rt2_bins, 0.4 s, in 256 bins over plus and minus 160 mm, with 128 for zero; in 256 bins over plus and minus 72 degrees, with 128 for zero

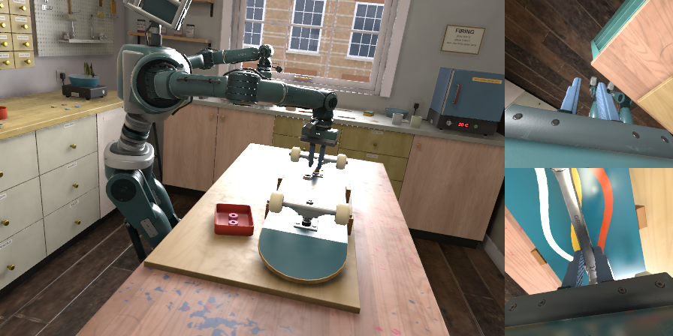R 544 -357 124, 0 -1 -100, -83 56 -1, 18. L 520 328 232, -1 0 -100, 5 -100 0, 26. Base. Camera 48 -1445 492, 24 91 -32, 97 -22 10

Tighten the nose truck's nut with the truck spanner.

0 122 132 127 128 128 113 255 128 128 128 128 128 128 195 128 128 128
